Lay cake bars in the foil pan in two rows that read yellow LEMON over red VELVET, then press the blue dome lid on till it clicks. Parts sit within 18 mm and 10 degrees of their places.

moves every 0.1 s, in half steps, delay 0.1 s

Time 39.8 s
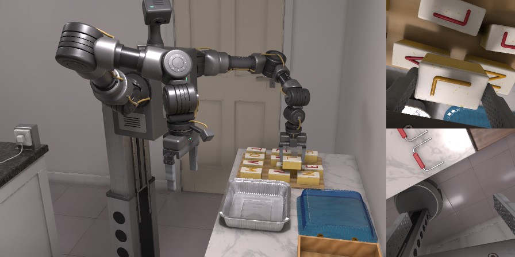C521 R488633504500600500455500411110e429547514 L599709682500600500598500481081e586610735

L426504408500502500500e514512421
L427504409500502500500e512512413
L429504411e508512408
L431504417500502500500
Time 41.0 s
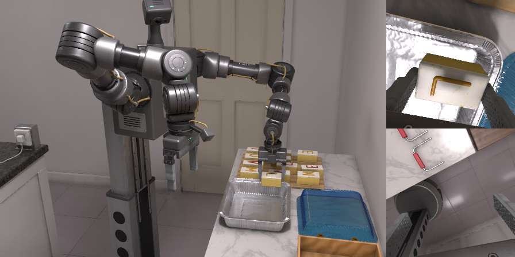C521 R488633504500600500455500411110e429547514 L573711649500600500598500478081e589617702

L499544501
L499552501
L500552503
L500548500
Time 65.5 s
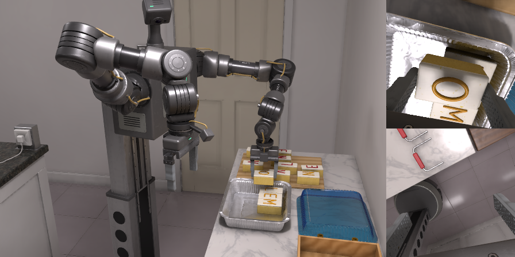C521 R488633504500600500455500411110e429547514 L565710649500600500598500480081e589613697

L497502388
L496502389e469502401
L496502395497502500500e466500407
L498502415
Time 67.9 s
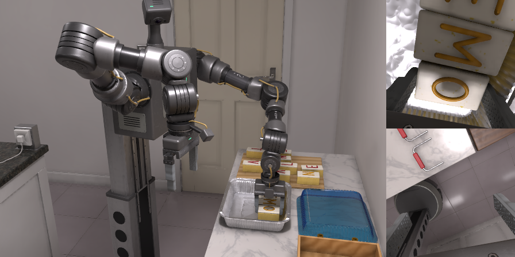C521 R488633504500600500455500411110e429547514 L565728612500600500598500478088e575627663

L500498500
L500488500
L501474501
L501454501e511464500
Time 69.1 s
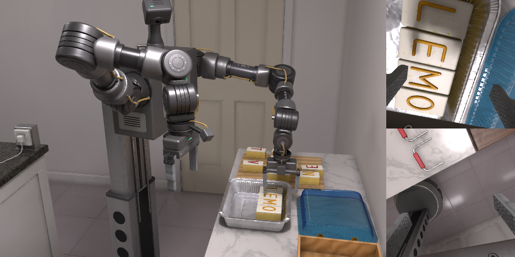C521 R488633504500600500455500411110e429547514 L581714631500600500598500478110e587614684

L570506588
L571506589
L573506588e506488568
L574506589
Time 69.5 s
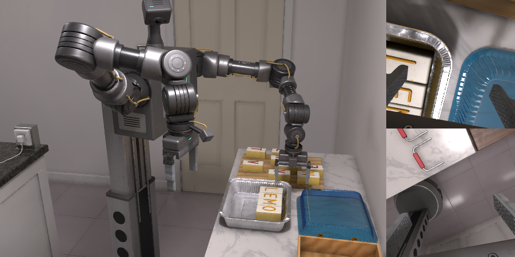C521 R488633504500600500455500411110e429547514 L595715650500600500598500478110e590613701

L572506586
L570506588
L566506583
L554504567
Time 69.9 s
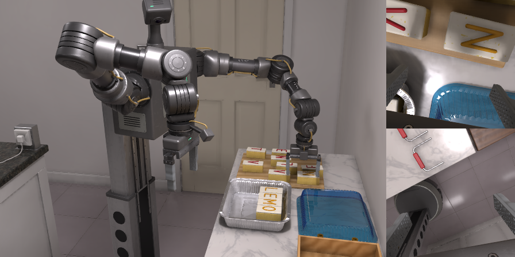C521 R488633504500600500455500411110e429547514 L611716668500600500598500478110e590612714

L538504547
L519502523
L505500506
hold
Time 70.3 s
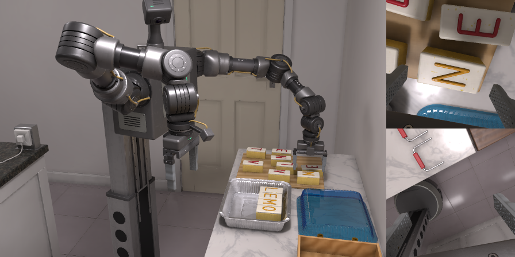C521 R488633504500600500455500411110e429547514 L619717679500600500598500478110e589612719

hold
hold
hold
L499512501500498500500
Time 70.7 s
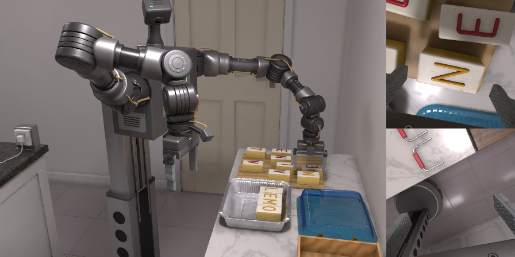C521 R488633504500600500455500411110e429547514 L619717679500600500598500478110e589612719

L499524501
L500534500
L500536500e499518484
L499530501
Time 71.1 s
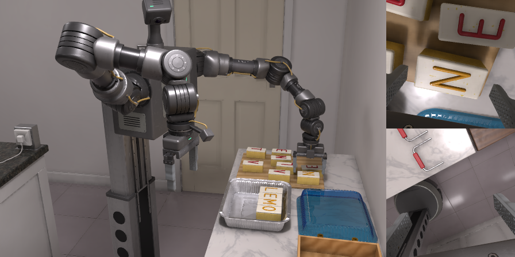C521 R488633504500600500455500411110e429547514 L619721679500600500598500479110e589615718

L500520500
hold
hold
hold
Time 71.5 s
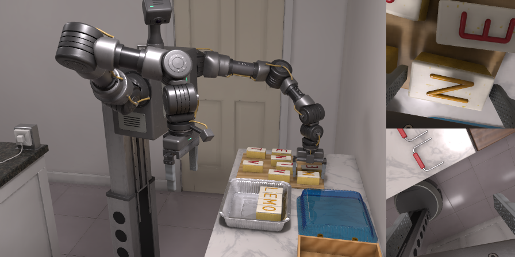C521 R488633504500600500455500411110e429547514 L619726679500600500598500479110e589617716

L500500500500500500470
hold
hold
hold
hold
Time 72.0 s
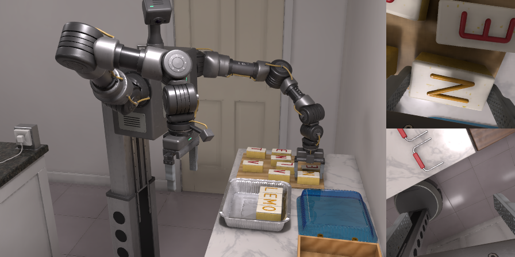C521 R488633504500600500455500411110e429547514 L619726679500600500598500479094e589617716

hold
hold
hold
L500494503
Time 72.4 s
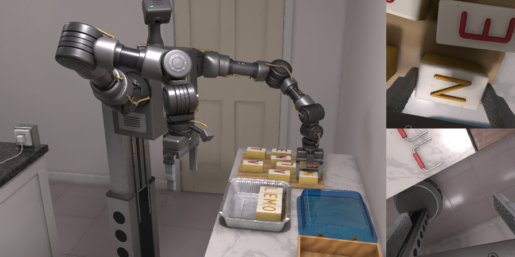C521 R488633504500600500455500411110e429547514 L619726679500600500598500479081e589617716

L500486503
L500464500
L499438499
L491424484
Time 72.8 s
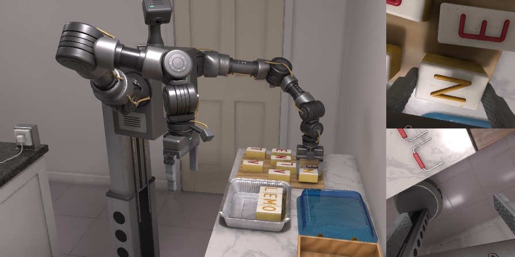C521 R488633504500600500455500411110e429547514 L619721679500600500598500479080e589615717

L472426461
L453448434
L441474418e506486454
L434494408e505496435
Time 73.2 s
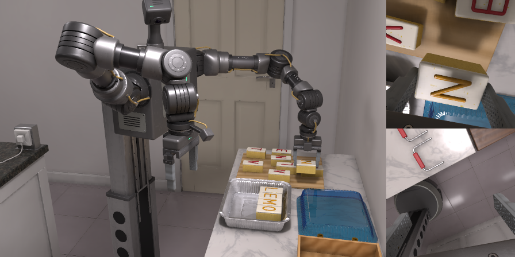C521 R488633504500600500455500411110e429547514 L612708670500600500598500479080e590607718

L430502404
L432506405
L432504405500502500500
L433502407
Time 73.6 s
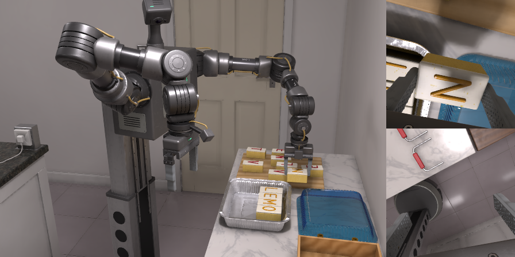C521 R488633504500600500455500411110e429547514 L598709650500600500598500479080e590608704

L433504407
L432504405e481510409
L432502405e476508403
L433502407e470510405
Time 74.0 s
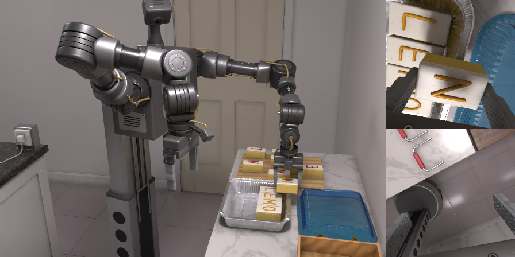C521 R488633504500600500455500411110e429547514 L584709630500600500598500478080e587611685

L433504407e464514408
L431504408e458514411
L433504410e453512410
L441502418
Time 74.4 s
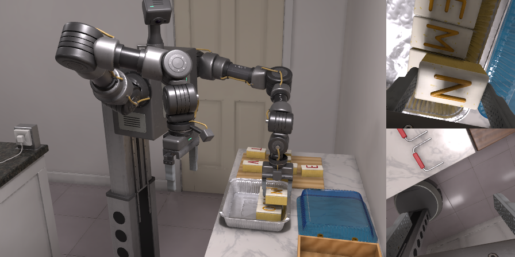C521 R488633504500600500455500411110e429547514 L570710610500600500598500478080e580613666

L456502437
L473500462
hold
L500498500
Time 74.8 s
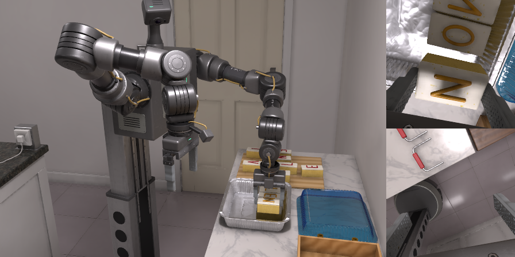C521 R488634503500600500455500411110e429547514 L562711599500600500598500478080e572615653

hold
hold
hold
L499512499
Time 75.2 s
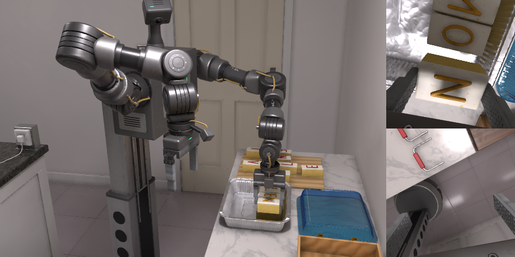C521 R488633504500600500455500411110e429547514 L562711599500600500598500478080e572615652

L499528501
L499544501
L501552501
L500554503
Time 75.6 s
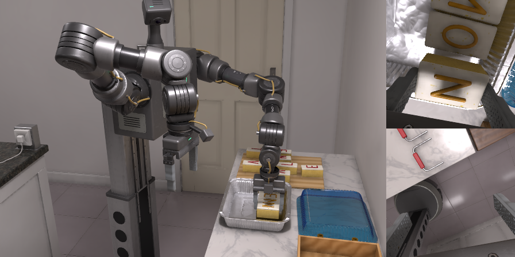C521 R488633504500600500455500411110e429547514 L562717599500600500598500478080e570619652

L500548503
L501536504
L501524504
L500512503
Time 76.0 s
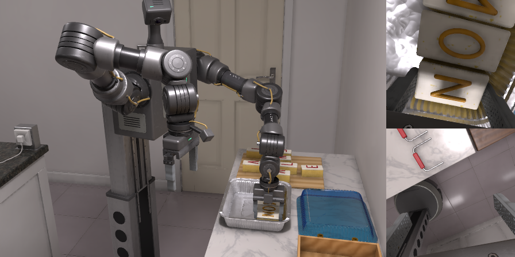C521 R488633504500600500455500411110e429547514 L562727599500600500598500478080e568626651

L500506503500500500516
hold
hold
L500500500
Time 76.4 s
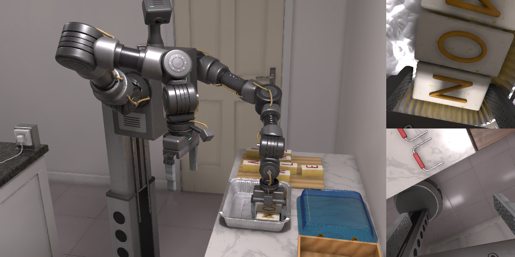C521 R488633504500600500455500411110e429547514 L562728600500600500598500478096e568627651

L500498500
L500488500
L501474501
L501454501e514464503
L501440507500500500513
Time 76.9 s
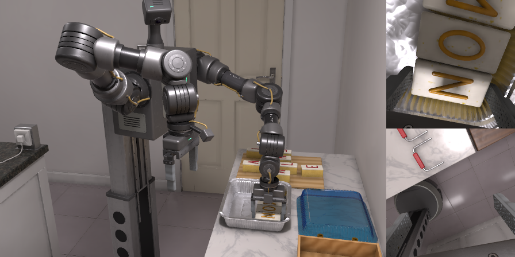C521 R488633504500600500455500411110e429547514 L562725600500600500598500478096e568626652

L510442532
L519454562
L528474586
L531494599
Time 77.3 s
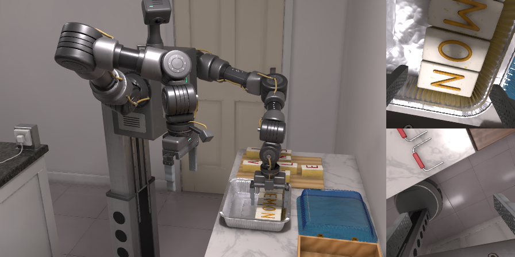C521 R488634503500600500455500411110e429547514 L564714606501600500598499478109e575617659

L531504602e543490591
L531506602
L530504600
L530506603
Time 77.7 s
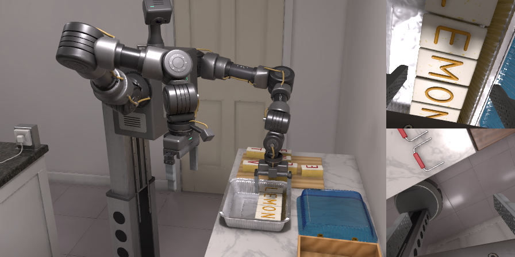C521 R488633504500600500455500411110e429547514 L571714627500600500598500478109e585615678

L530506603501502501500
L531506602
L531506602e510486597
L533506603500500500500
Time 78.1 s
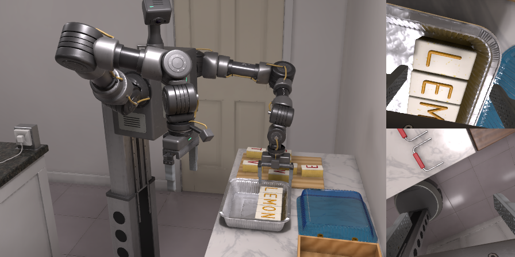C521 R488633504500600500455500411110e429547514 L577715648500600500597500477109e589615699

L531504599
L530504600
L529506599
L529506593
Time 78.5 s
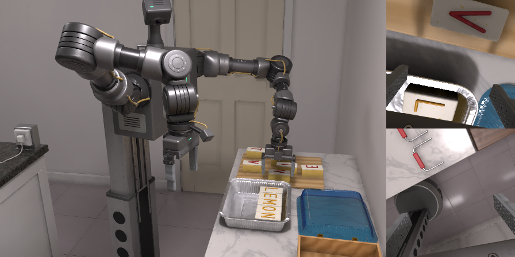C521 R488633504500600500455500411110e429547514 L584716670500600500597500477109e589613720

L524504573e486490565
L515502552
L508500523
L503500506
